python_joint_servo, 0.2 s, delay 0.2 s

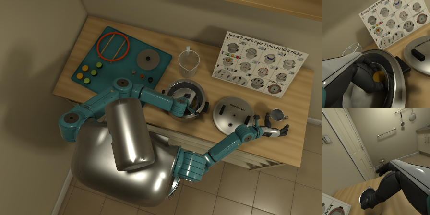R joints 4 4 37 105 -27 -45 104, 422 -603 156, 84 -29 -45, -33 -94 0, 92, tips 15 -7 124, 21 101 125, 4 100 125. L joints 63 -9 -94 83 21 -83 104, 403 -167 106, 1 -21 -98, -100 -4 0, 22, tips 14 -21 124, 15 -72 125, 6 -45 63. Torso joints 418. Base. Camera -42 -202 1395, 27 14 -95, 32 -95 -5
right.servo_j([0.072, 0.076, 0.654, 1.834, -0.479, -0.791, 1.817])
right.gripper.move(0.092)
right.move_thumb(0.015, -0.007, 0.124)
right.move_index(0.021, 0.101, 0.125)
right.move_middle(0.004, 0.100, 0.125)
left.servo_j([1.091, -0.166, -1.635, 1.449, 0.373, -1.447, 1.810])
left.gripper.move(0.022)
left.move_thumb(0.014, -0.021, 0.124)
left.move_index(0.015, -0.072, 0.125)
left.move_middle(0.006, -0.045, 0.063)
torso.move(0.418)
base.move(0.000, 0.000, 0.000)

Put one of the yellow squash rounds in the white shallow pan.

right.gripper.move(0.093)
right.move_thumb(0.015, -0.008, 0.124)
left.gripper.move(0.027)
left.move_thumb(0.014, -0.018, 0.125)
left.move_index(0.014, -0.074, 0.126)
